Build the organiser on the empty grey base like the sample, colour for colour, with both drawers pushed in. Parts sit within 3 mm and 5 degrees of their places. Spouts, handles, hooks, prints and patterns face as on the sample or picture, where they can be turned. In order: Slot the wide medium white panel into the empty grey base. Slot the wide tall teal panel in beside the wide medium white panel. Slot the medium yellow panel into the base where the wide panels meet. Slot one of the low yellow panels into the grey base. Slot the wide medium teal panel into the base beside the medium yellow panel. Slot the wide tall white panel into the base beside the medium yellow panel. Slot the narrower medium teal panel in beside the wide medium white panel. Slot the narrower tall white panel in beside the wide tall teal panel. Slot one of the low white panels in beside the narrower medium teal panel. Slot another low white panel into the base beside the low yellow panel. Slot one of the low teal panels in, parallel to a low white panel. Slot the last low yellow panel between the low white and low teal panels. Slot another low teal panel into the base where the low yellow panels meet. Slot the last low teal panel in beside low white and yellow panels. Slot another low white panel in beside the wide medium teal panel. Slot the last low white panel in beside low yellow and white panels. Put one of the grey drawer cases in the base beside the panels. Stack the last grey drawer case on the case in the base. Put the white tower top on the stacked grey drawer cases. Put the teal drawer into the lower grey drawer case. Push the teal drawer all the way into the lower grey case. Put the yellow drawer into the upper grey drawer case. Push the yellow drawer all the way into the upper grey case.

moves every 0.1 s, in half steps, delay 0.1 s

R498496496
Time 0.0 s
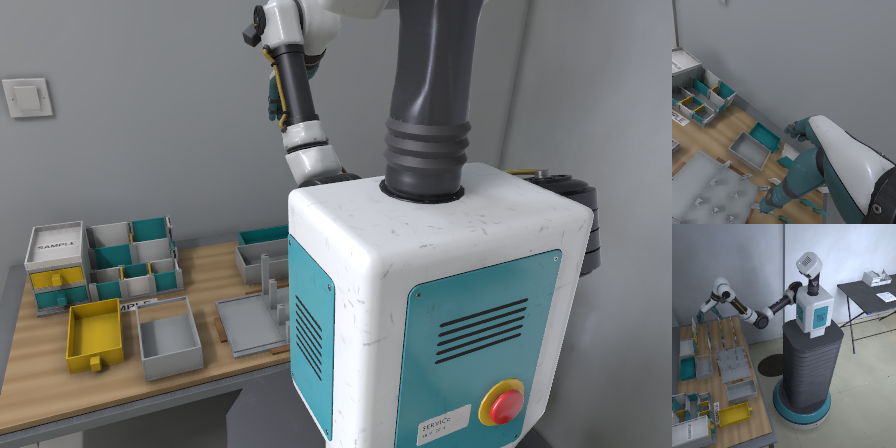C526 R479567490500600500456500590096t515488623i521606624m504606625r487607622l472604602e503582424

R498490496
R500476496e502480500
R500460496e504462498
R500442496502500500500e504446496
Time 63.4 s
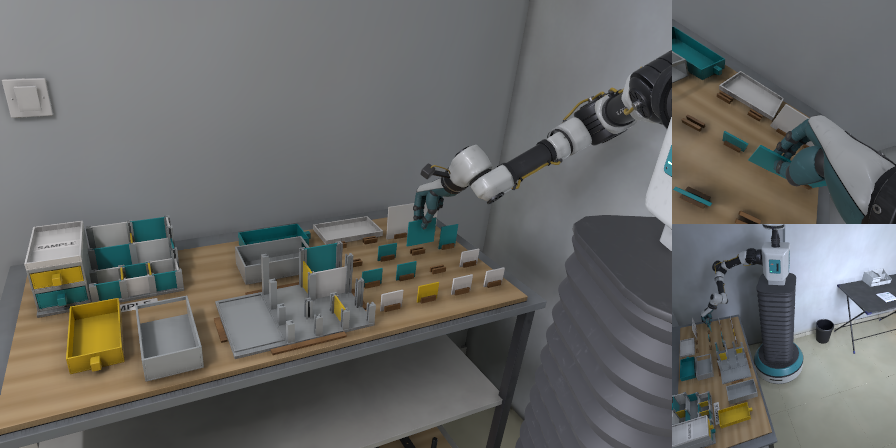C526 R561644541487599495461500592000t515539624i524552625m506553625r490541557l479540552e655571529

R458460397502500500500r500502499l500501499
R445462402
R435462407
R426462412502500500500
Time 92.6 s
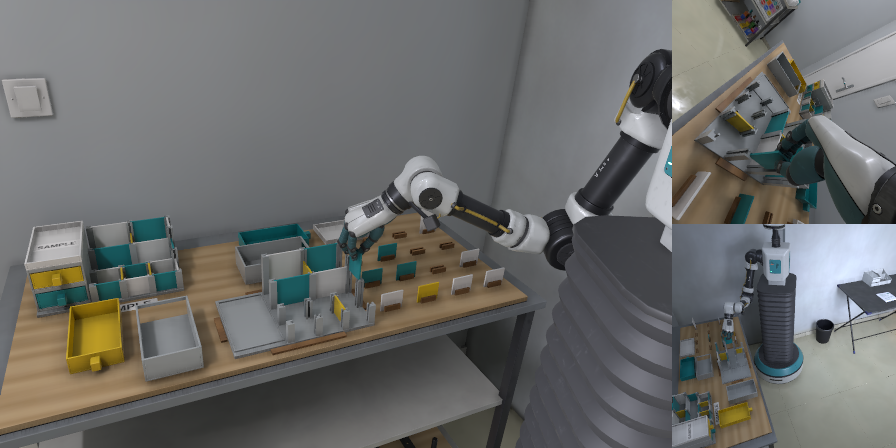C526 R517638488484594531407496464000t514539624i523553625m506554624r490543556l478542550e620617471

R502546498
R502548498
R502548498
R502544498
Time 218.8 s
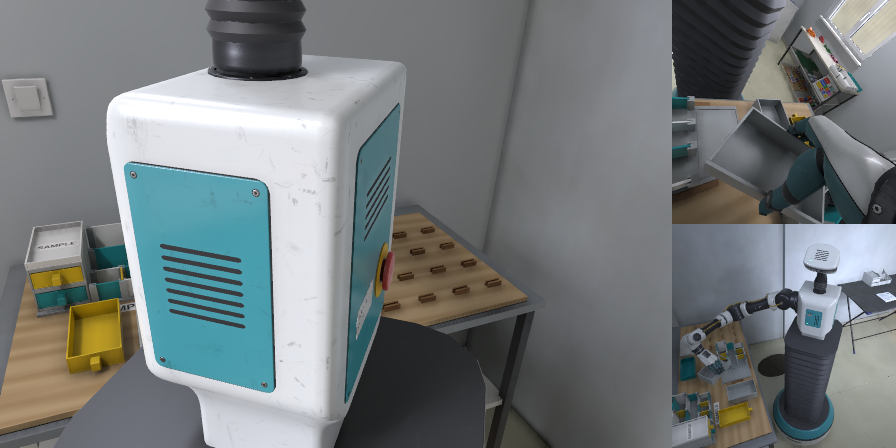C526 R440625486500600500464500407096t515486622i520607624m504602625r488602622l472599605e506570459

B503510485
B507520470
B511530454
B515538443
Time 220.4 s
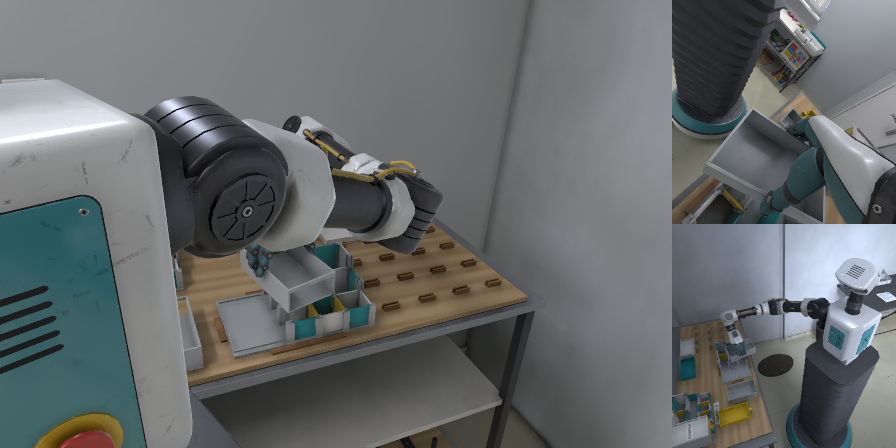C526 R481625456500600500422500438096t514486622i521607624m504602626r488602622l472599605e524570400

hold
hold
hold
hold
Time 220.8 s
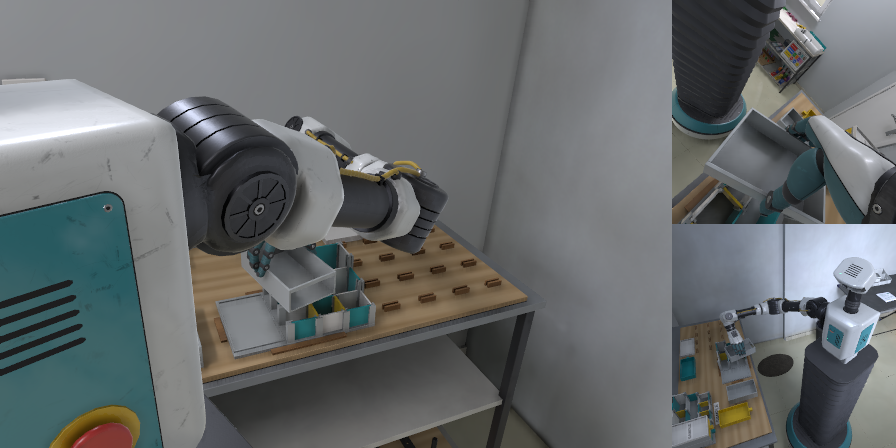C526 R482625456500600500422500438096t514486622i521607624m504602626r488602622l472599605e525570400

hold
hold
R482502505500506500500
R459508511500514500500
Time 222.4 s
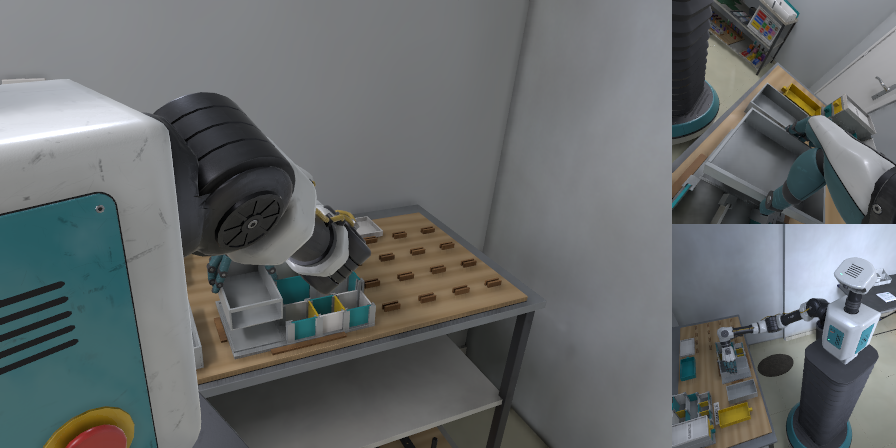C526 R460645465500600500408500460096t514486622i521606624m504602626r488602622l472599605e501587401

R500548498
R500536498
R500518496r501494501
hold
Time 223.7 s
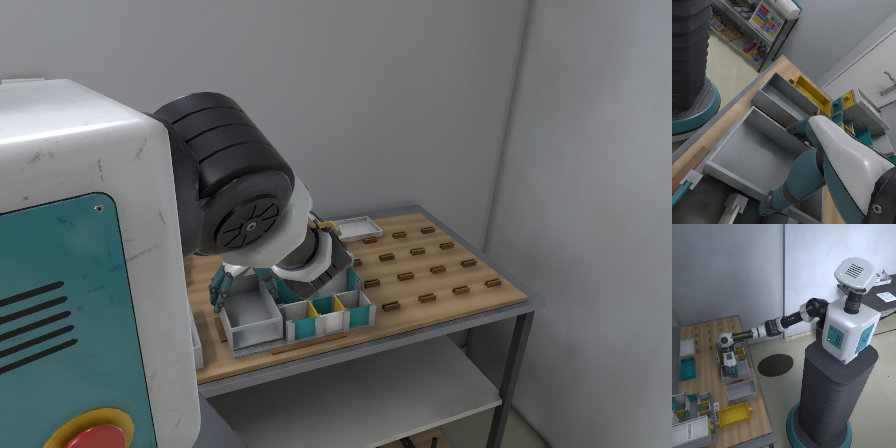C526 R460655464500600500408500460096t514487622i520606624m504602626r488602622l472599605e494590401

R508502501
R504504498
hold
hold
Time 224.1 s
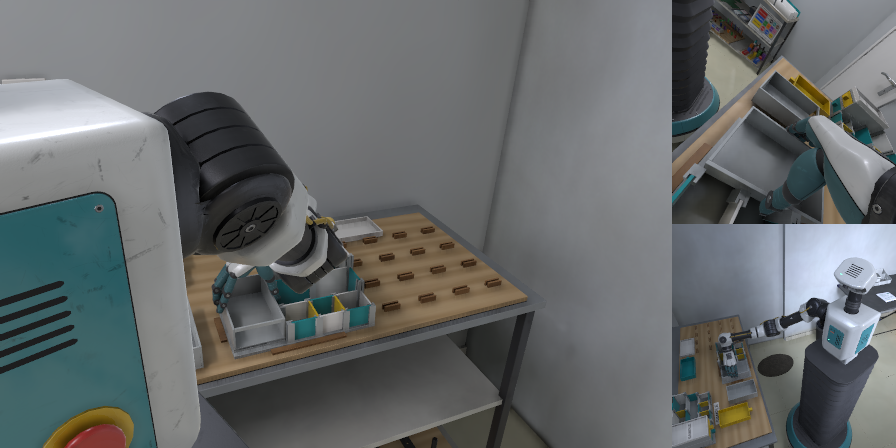C526 R461656465498600499408498460096t514487622i520607624m504602626r488602622l472599605e493588403

hold
R500496496500500500500t499518504i500494502m500492501r500495501
Rt500506502i500498501m500497501r500498500
Rt500499500i500501500m500501500r500501500l500501500
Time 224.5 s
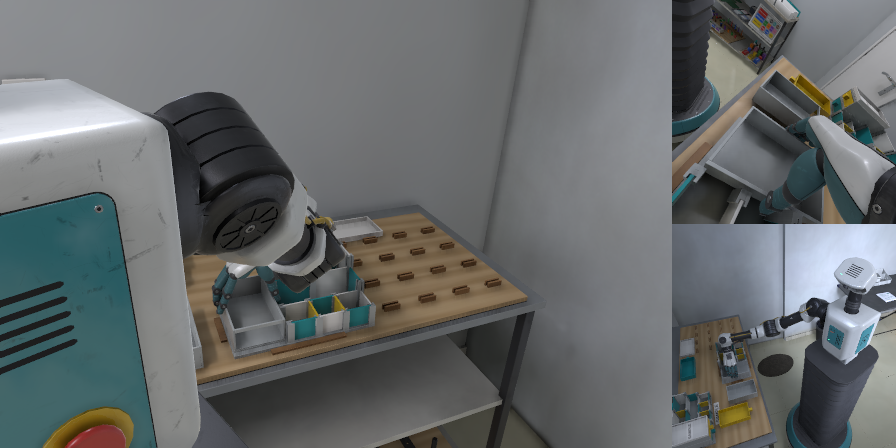C526 R461657465498600498408498460096t514486622i520607624m504603626r488602622l472599605e492588403

R500494496t500498499i500503498m500503499r500504499l500503499
Rt500497499i500506497m500505498r500506498l500504498
Rt500492495i500513492m500510495r500510495l500512492
Rt500493495i500506496
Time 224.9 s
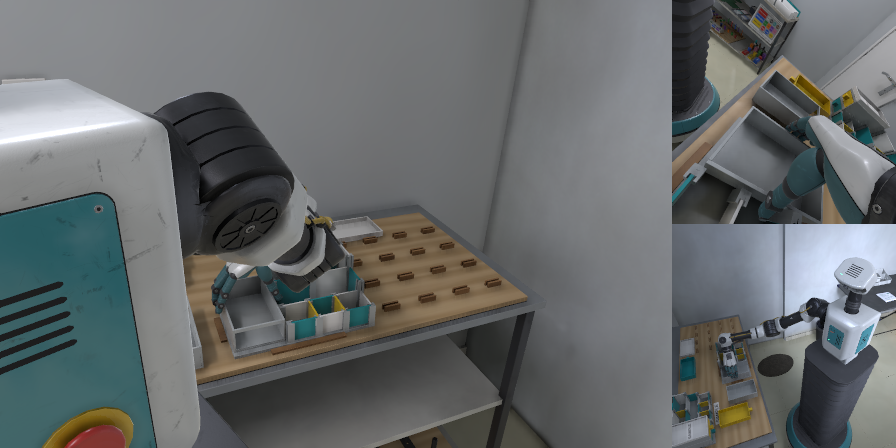C526 R461657465499600499408498460096t514482621i520611621m504607625r487607621l472602603e492588403

Rt500497497i501501499
Rt500501501r500502499
Rt500502501l499503497
Rt501502500i500499501
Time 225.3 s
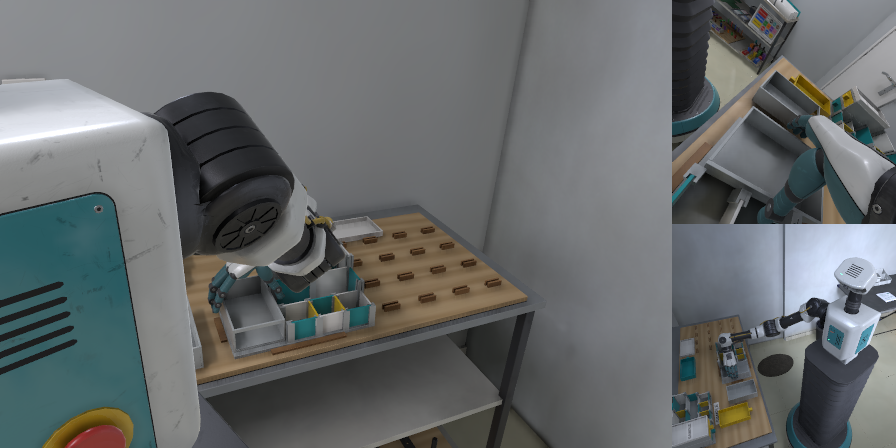C526 R461657465498600498408498460096t515478618i521615619m504614621r487614617l472609599e492588403

hold
R500492496
R498472496
R500452496t500498499i500502498m500502498r500503498l500504497
R498450496500506500500
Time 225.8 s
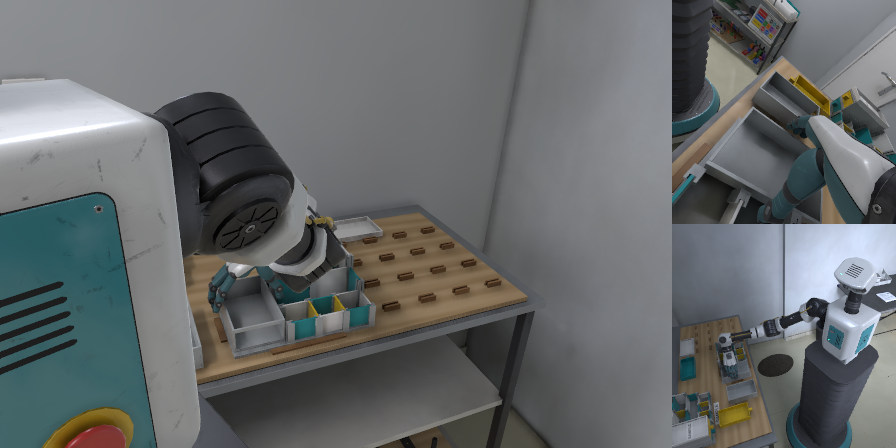C526 R461655465498600498408498460096t515480618i521614620m504614621r487614617l472609599e493588403

R496462494500516500500m500502499
R491476491500528500500l499502498
R485482489500536500500
R481488489500540500500
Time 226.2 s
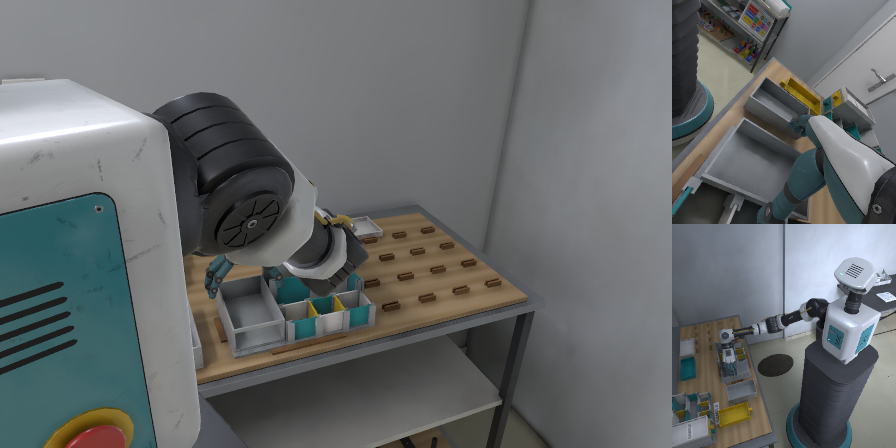C526 R460648465499600499405498469096t515478618i521616618m504617619r487617615l472613596e502588400

R479490488500542500500
R481494489500544500500
R481494489500544500500
R481496489500544502500
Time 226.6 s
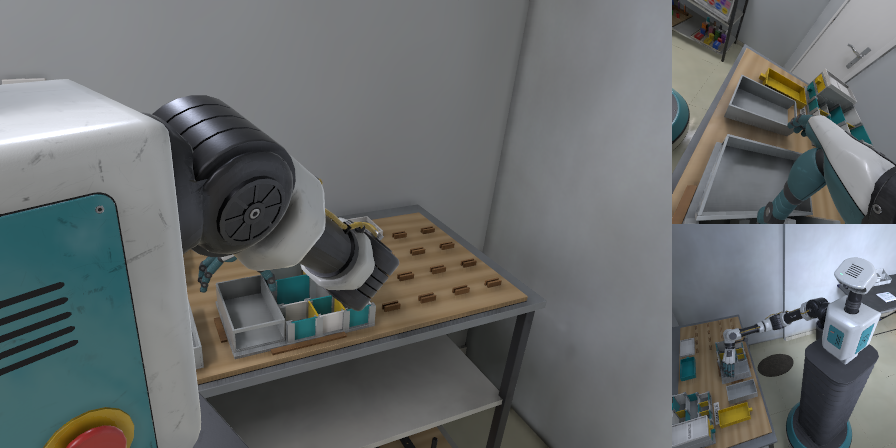C526 R456647463499600499400499496096t515478618i521616618m504617619r487617615l472611597e511590394

R479496488500542502500
R481496489500542500500
R481496489500542500500
R481498489500544500500
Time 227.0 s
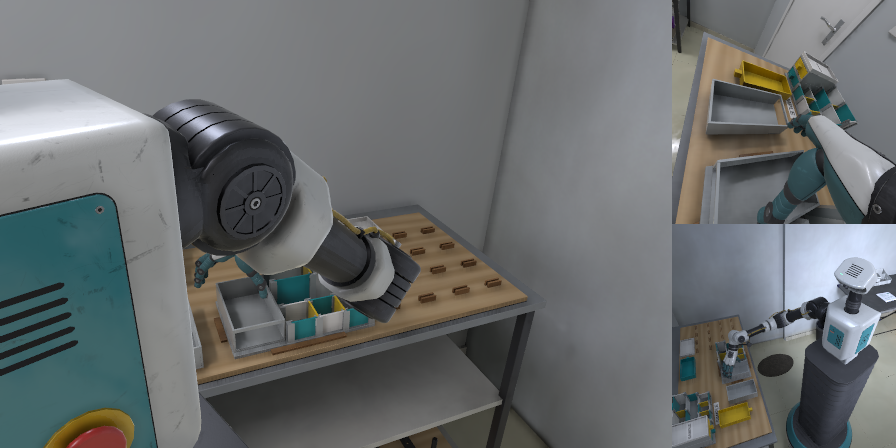C526 R453646461498600499403498525096t515478618i521616618m504617619r487617615l472611597e517591389

R479498488500544500500
R479496488500544500500
R479496488500544500500
R481498489500542498500
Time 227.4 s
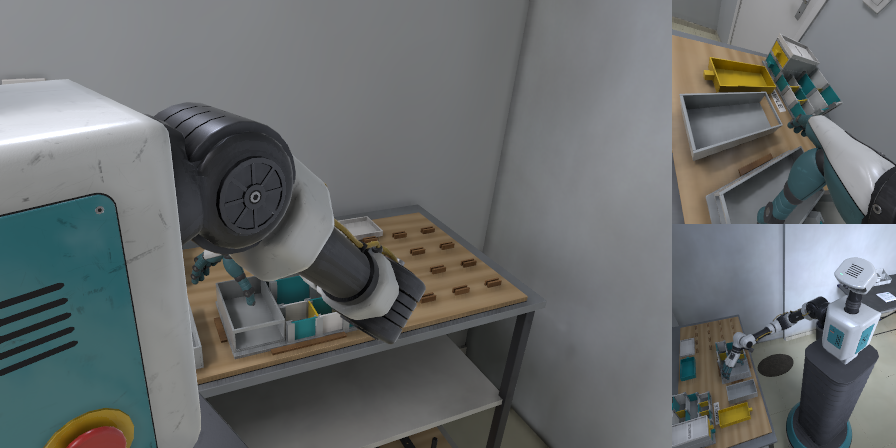C526 R449646460498600500414498552096t515478618i521616618m504617619r487617615l472611597e518595383

R481500489500542498500
R481498489500544500500
R481498489500544500500
R481498489500544500500
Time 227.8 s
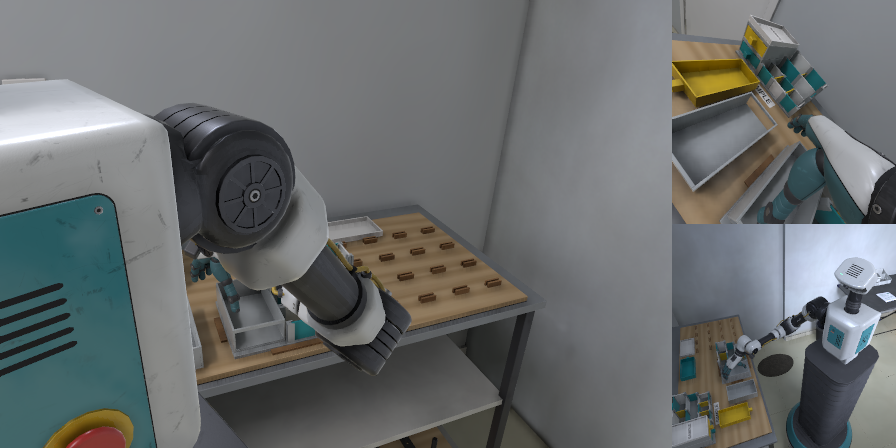C526 R446646458498600500433499574096t515478618i521616618m504617619r487617615l472611597e513603377

R481498489500540498500
R487496491500526498500
hold
hold
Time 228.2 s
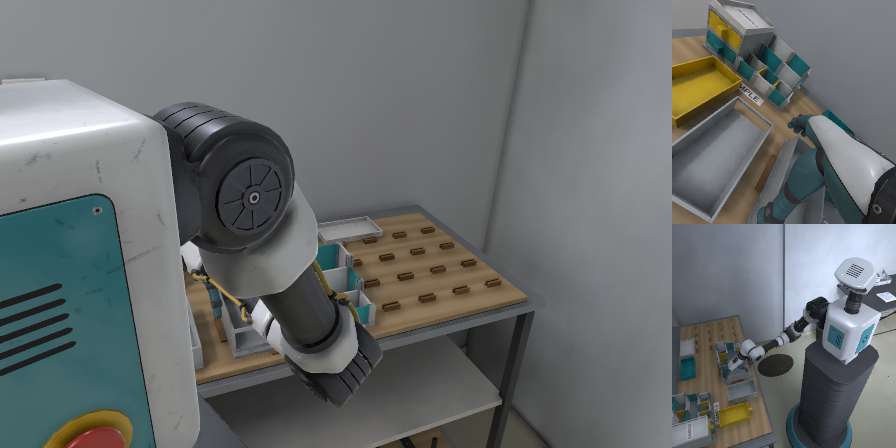C526 R443646456498600500454499589096t515478618i521616618m504617619r487617615l472611597e504609371

hold
hold
hold
R498498500
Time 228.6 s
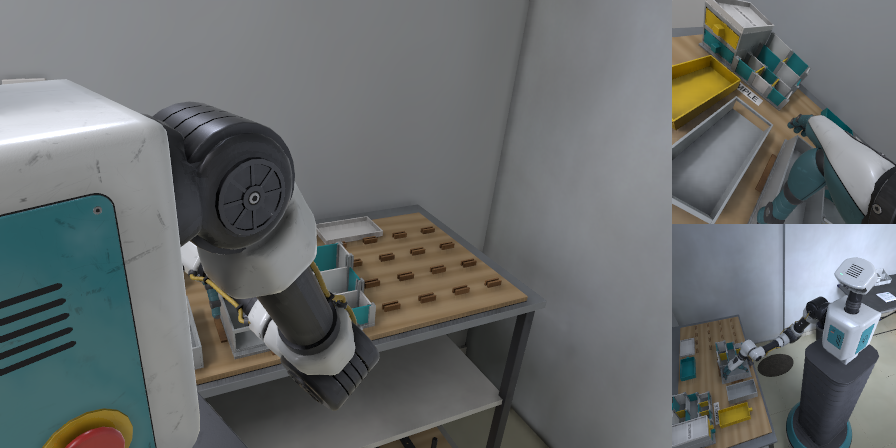C526 R443646456498600500454499589096t515478618i521616618m504617619r487617615l472611597e503610371

R496500500
hold
hold
hold
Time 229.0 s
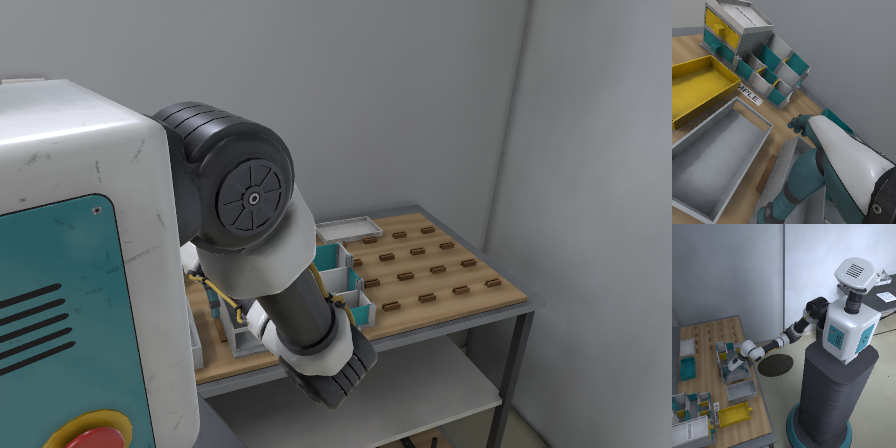C526 R442647456499600500454499589096t515478618i521616618m504617619r487617615l472611597e503610371

R492498493500516500500
R487498491500532500500
R479498488500542500500
R479496488500544500500
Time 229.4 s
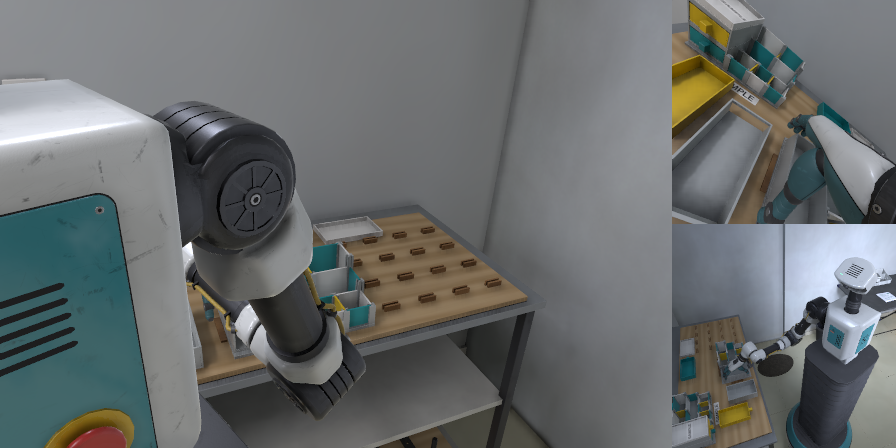C526 R441647455498600500466499594096t515478618i521616618m504617619r487617615l472611597e499612369

R479496488500544500500
R483498489500544498500
R483498489500542498500
R481498487498542498500
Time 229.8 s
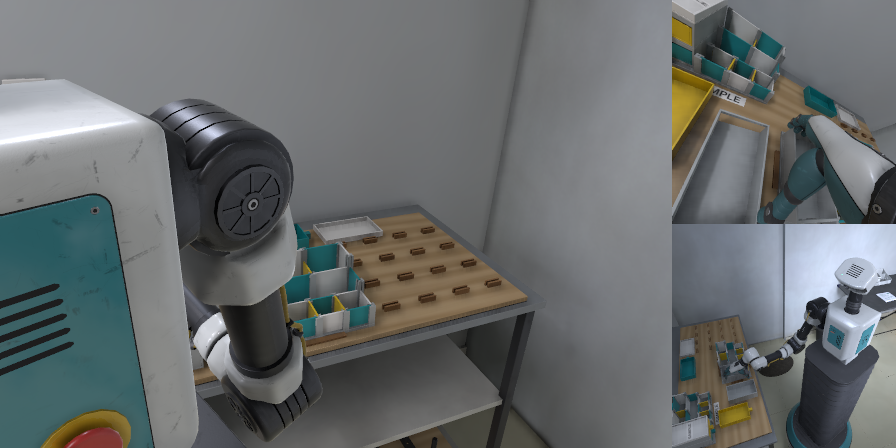C526 R437647453499600501495499600096t515478618i521616618m504617619r487617615l472611597e486616364

R481498487498542500500
R481498489500542500500
R483500489500542498500
R481498489500544498500
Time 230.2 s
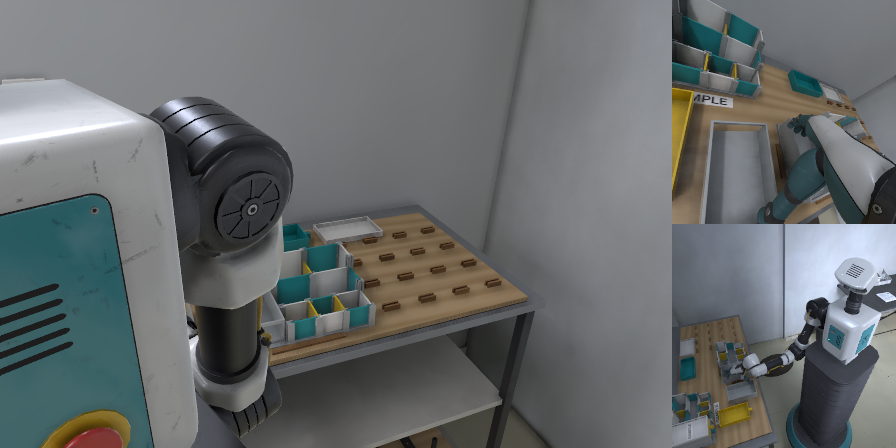C526 R434647451499600501524500597096t515478618i521616618m504617619r487617615l472611597e474617362

R481500487500544500500
R481500487500542500500
R483500487500542500500
R483500489500542498500
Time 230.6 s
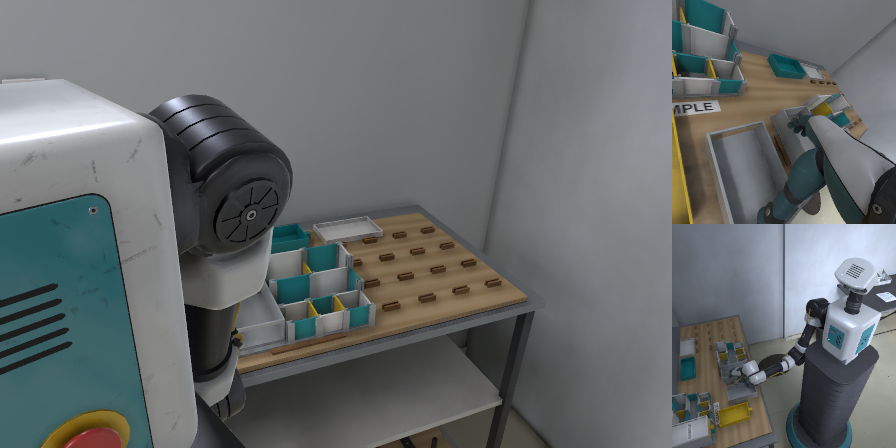C526 R430647449499600501551500586096t515478618i521616618m504617619r487617615l472611597e463615361

R483502487500542500500
R483504487500542500500
R483506487500544500500
R485508489498542498500
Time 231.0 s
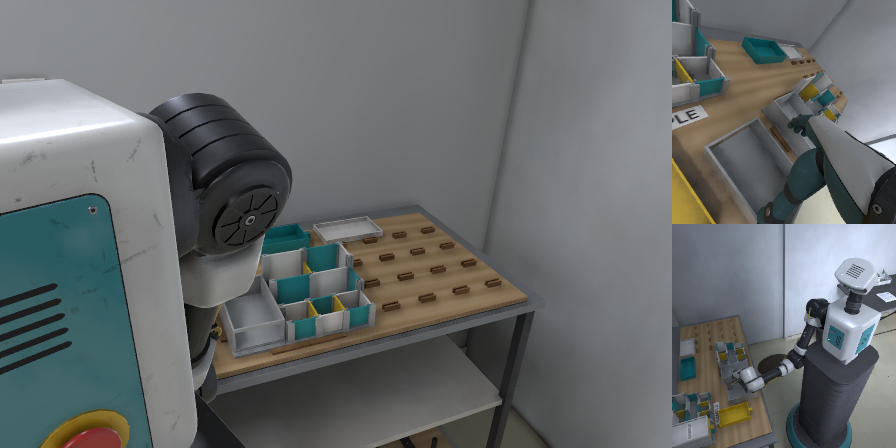C526 R427649447499600501573500568096t515478618i521616618m504617619r487617615l472611597e455613363

R487510489498540498500
R489512491500538500500
R493512491500530500500
R496510496500522500500
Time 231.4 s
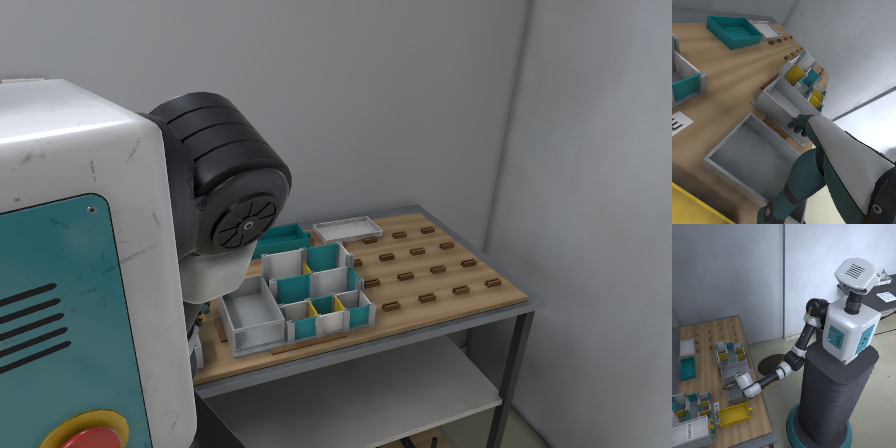C526 R425651445500600500589500546096t515478618i521616618m504617619r487617615l472611597e448609366

hold
hold
hold
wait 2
R498514498
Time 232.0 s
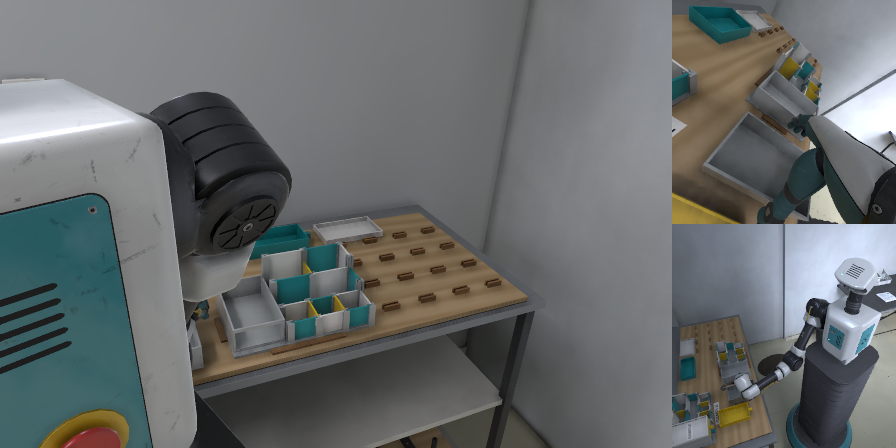C526 R425653445500600500592500540096t515478618i521616618m504617619r487617615l472611597e446607368

R496530500t500504503i500496503m500495503r500495503l500492505
R496538500t500505503l500490507
R498532500i500495503m500495503r500496503
R500518498t500507503i500494503m500495503r500496503l500496502
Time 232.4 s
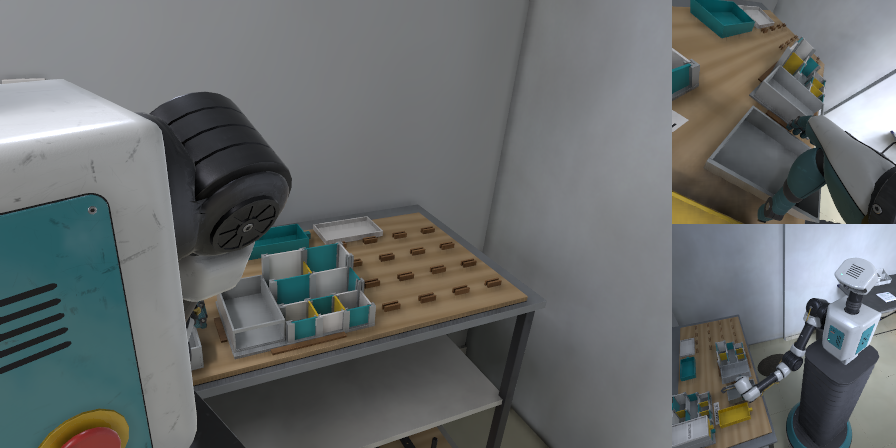C526 R424659446500600500591500540096t515482620i521613620m504612622r487613618l472602604e446607369

Ri500494503m500495502r500496503l500497502
Ri500496502m500495502r500494503l500498501
Ri500501499m500495501r500494502
R498496498500500502500t500498499i500501499r500494501l500495502
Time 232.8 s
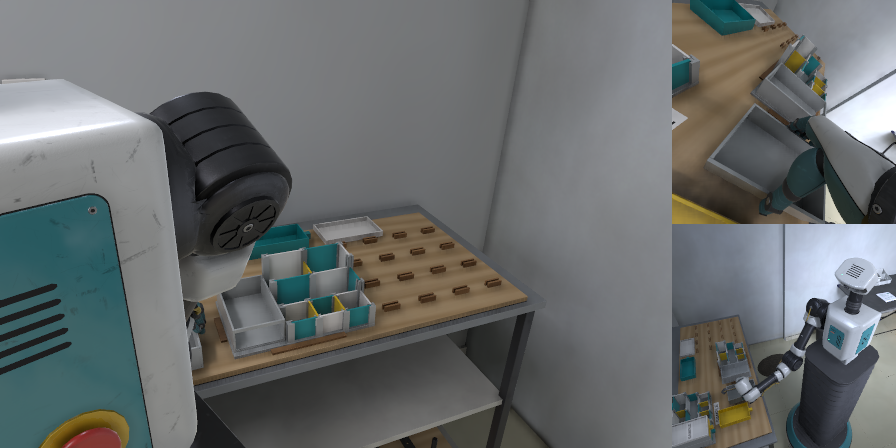C526 R424660446501600500592499540096t515486622i521610622m504607625r488608621l473599605e446607369

Rr500495500
R498494498t500509502i500494502m500496501r500499500l499503499
Rt500520505i499489504m500494501r500498500
R498496496t500528505i499485504m500492501r500496501
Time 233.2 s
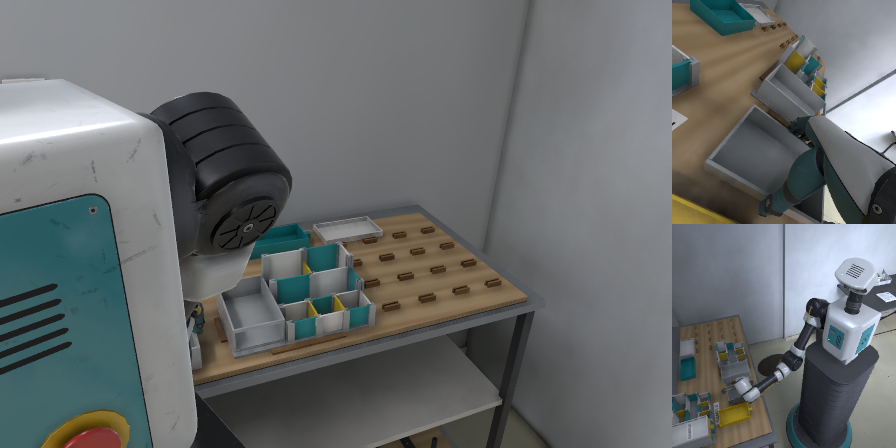C526 R424660446500600500591500540096t516487622i521607623m504604625r488604622l473597606e446607369

Rt500525504i500489503m500491501l500501500
Rm500490501r500494501l500501499
Ri500489503
hold
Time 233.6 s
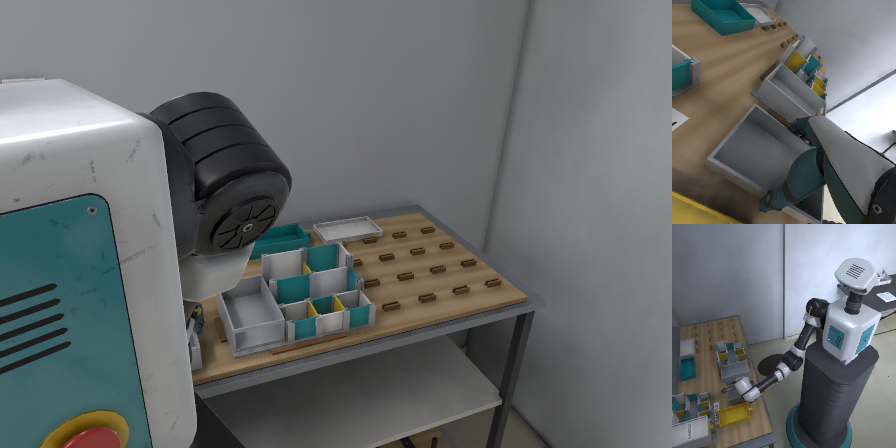C526 R424659446500600500591500540096t516489623i521606623m504605625r487604621l472600605e446607369

R500486498t499524503
R500466498
R500446500502492500500
R502436500502478500500
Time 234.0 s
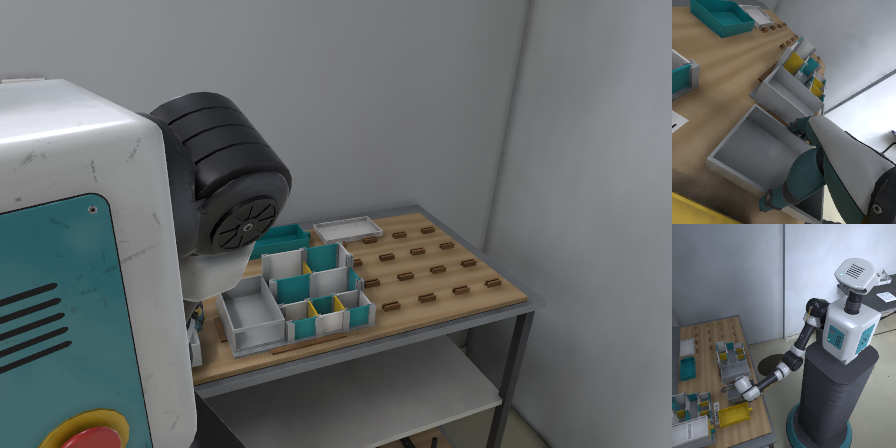C526 R424656446500600500591500541096t516489623i521606623m504605625r487604621l472600604e446607368

R506434498500466500500t498523503r501493501
R510438501500460498500
R514446505500460498500
R516456507500458500500
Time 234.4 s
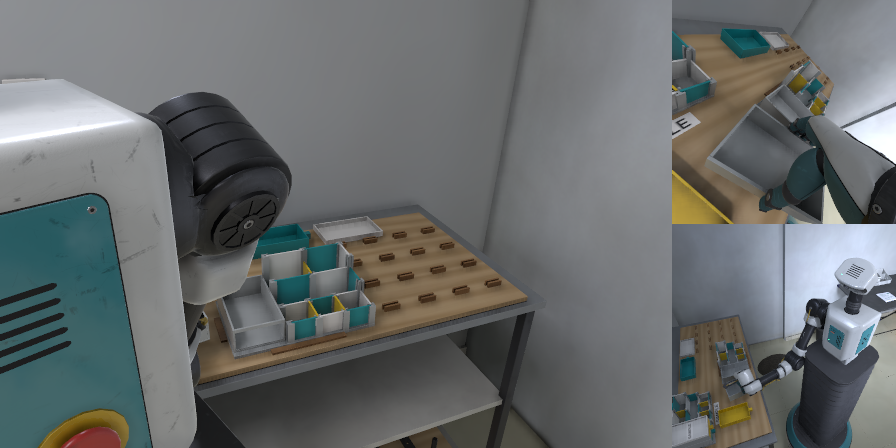C526 R425645446500600500580500560096t516489623i521606623m504605625r487604621l472601604e449610365

R518462507500458500500t497523503
R518468507500458500500
R519470509502458500500
R519476509502460500500
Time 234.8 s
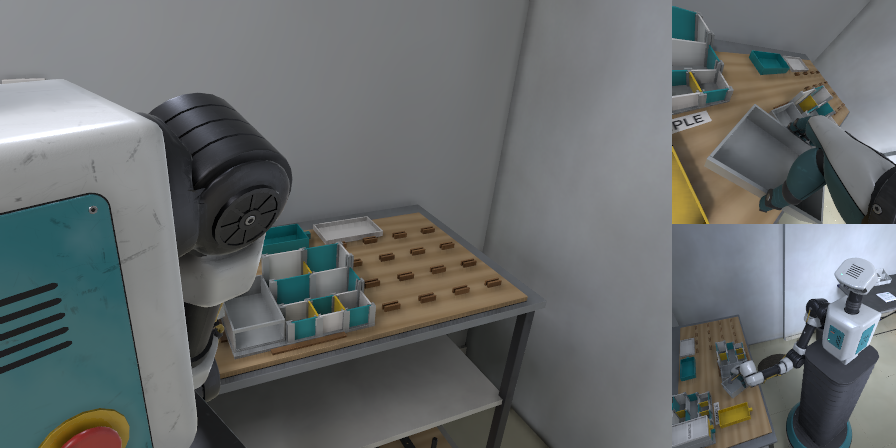C526 R429639448500600500560500580096t516489623i521606623m504605625r487604621l472601604e455613364

R521480510502460500500
R521484508500460500500t496522503m501489501r501492502
R521486510500458500500
R519486509500460500500
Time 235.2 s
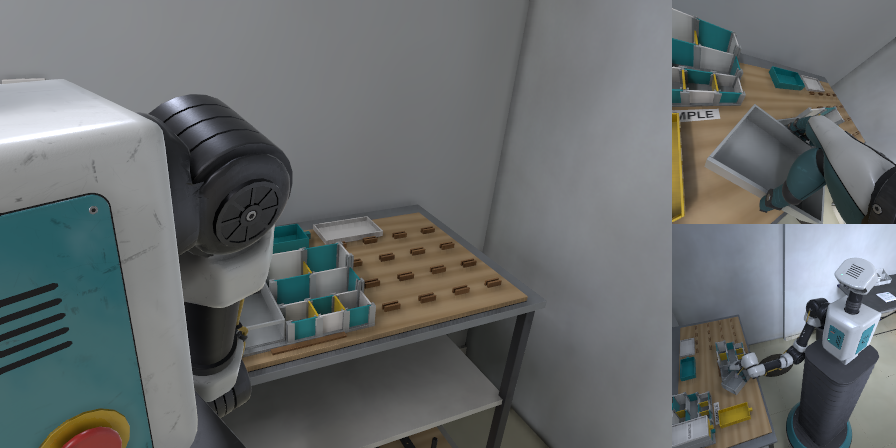C526 R433636450500600500536500593096t515489623i521606623m504605625r487604621l472601604e465615364

R519488509500460500500
R519488507500460500500
R519490507500458500500
R519492507500458500500
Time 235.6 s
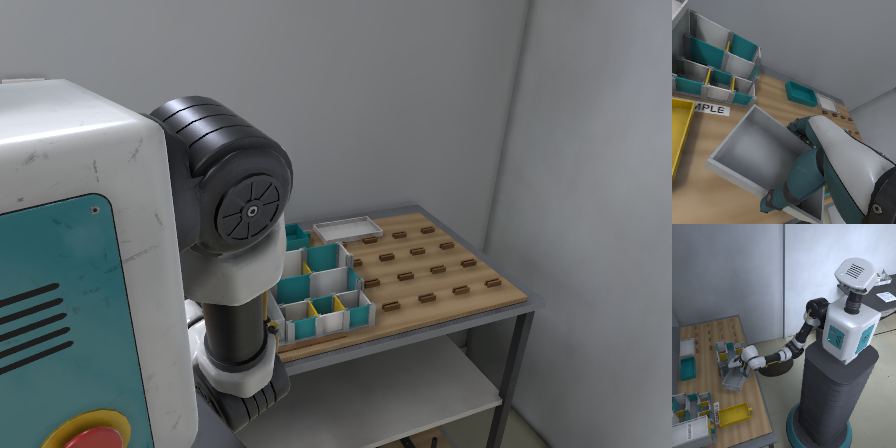C526 R437634453500600500510500600096t515489623i521606623m504605625r488604622l472601604e476615366

R519492509502458500500
R519492509502458500500
R518492507500460500500
R518492507500460500500t499522503r500493502
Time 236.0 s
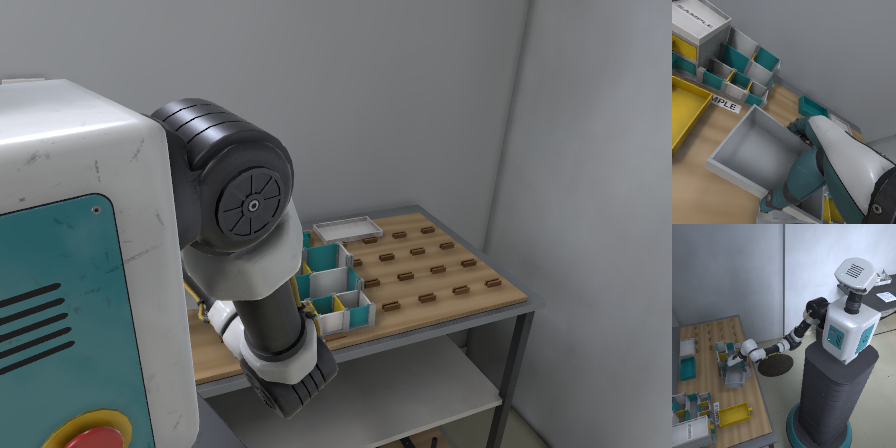C526 R441634455500600500481500598096t515489623i521606623m504605625r488604622l472601604e491613370

R518492507500460500500
R518490507500458500500
R514490505500466500500
hold
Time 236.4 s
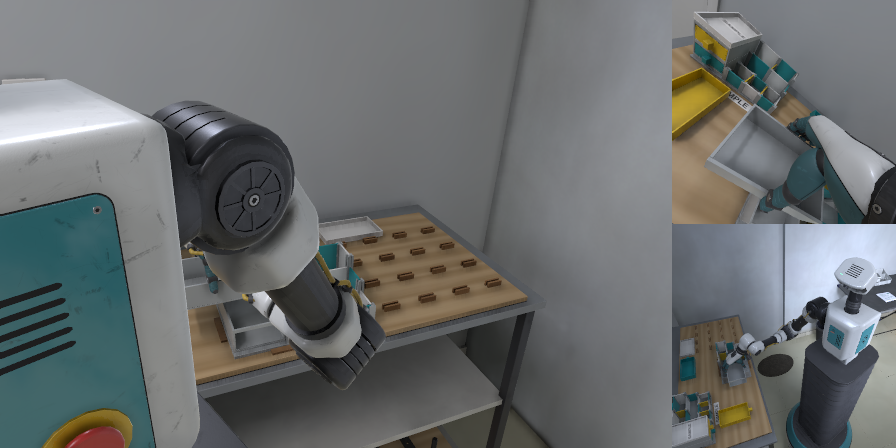C526 R444633457500600500455500589096t515489623i521606623m504605625r487604622l472601604e506606376

hold
hold
R498496498500500500500
hold
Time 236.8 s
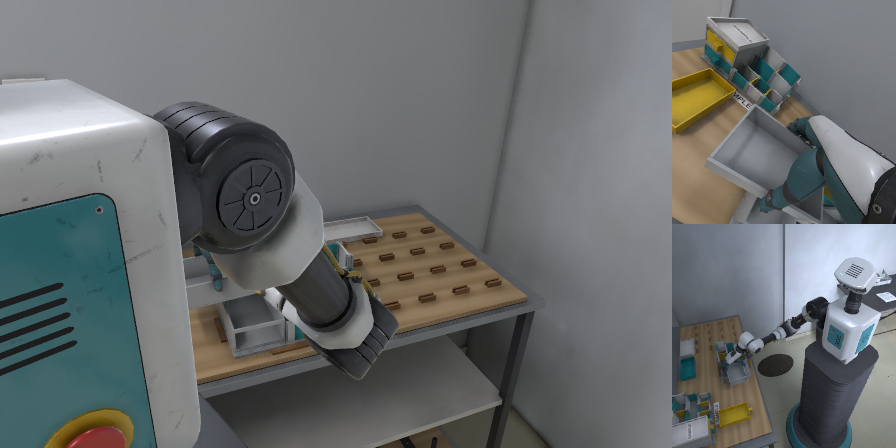C526 R445633457500600500451500587096t515489623i521606623m504605625r487604622l472601604e510604378

hold
hold
hold
R504494502500484500500
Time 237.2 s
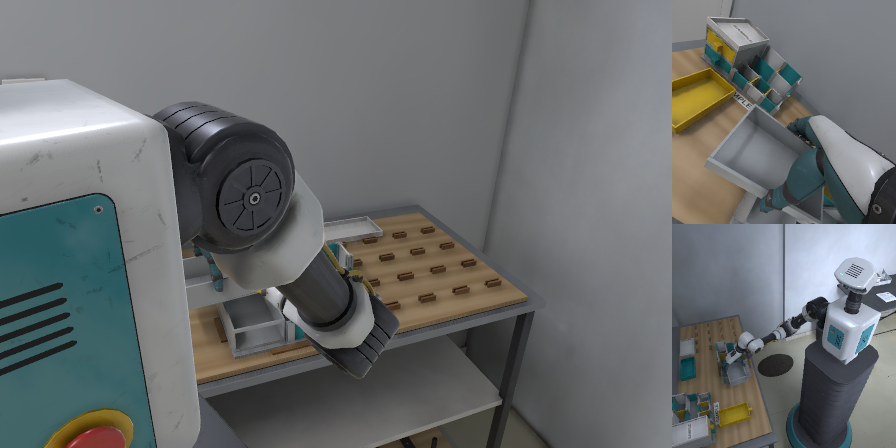C526 R445633457500600500451500587096t515489623i521606623m504605625r487604622l472601604e510603378

R510492505500470500500
R516490507502460500500
R516490507502458500500
R516492507500458500500
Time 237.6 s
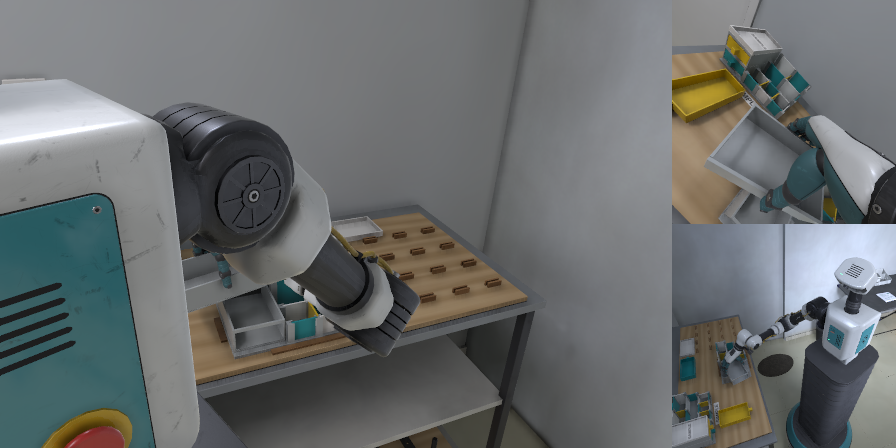C526 R447632458500600500435500576096t515489623i521606623m504605625r487604622l472601604e516598382

R514490507500458500500
R514490507500458500500
R514490507500458500500
R514492507500460500500t499521503m500489501
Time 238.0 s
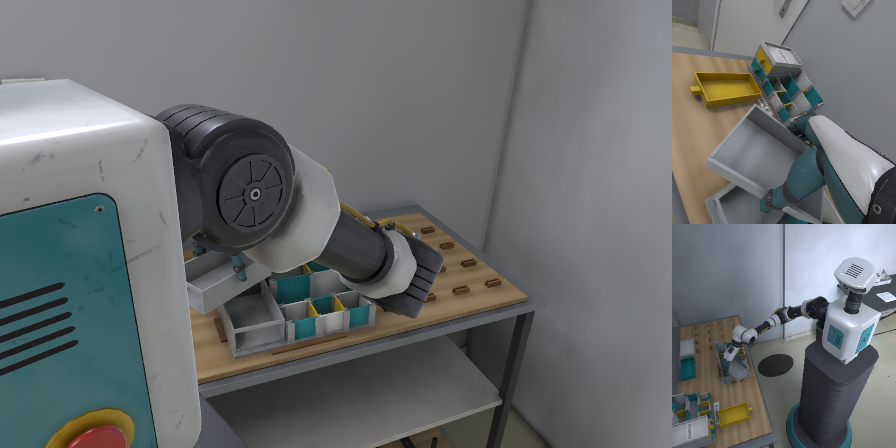C526 R450631460500600500416500555096t515489623i521606623m504605625r487604622l472601604e524587387

R514490507500460500500
R514490505500460500500
R514490505500458500500
R514492505500458500500
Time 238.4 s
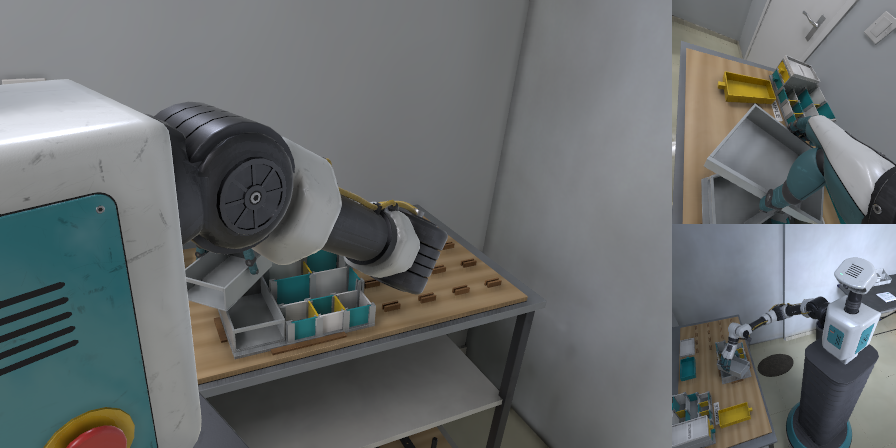C526 R453630461500600500405500530096t516489623i521606623m504605625r487604622l472601604e525581392

R514492507500458500500
R512492507500460500500
R512492505500460500500
R512494505500458500500
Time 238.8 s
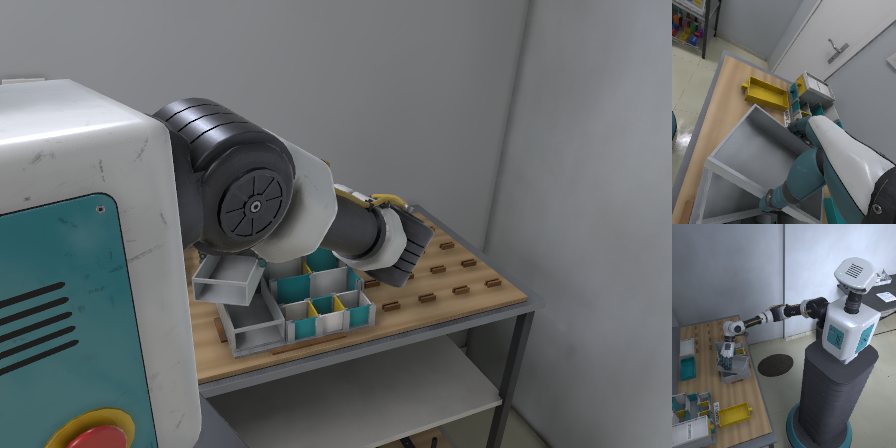C526 R455630463500600500400500503096t516489623i521606623m504605625r487604622l472601604e521581396

R514494505500458500500
R512496503500458500500t498520503
R512500503502460498500
R508506501500466500500
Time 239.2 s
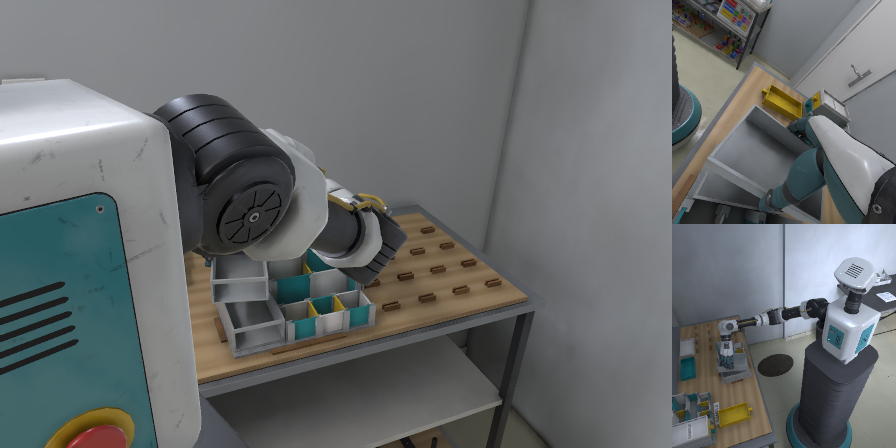C526 R458630464499600500403499475096t516489623i521606623m504605625r487604622l472601604e513582400

R504514500500474500500
R502534498
R500550498
R500552496
